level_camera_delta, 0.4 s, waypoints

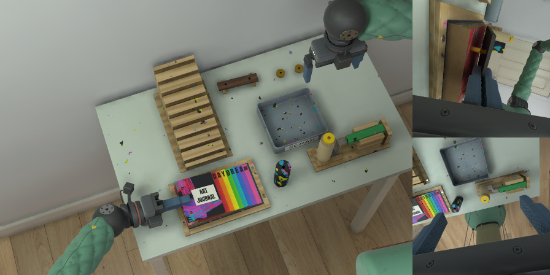R 245 1347 772, 0 100 0, 95 0 30, 110. L -114 1650 558, 93 18 32, 17 -98 6, 3. Base. Camera 1708, -3 91 41, 100 4 0

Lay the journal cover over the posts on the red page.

R500500500500500500500 L500502500501500499515 B500501500
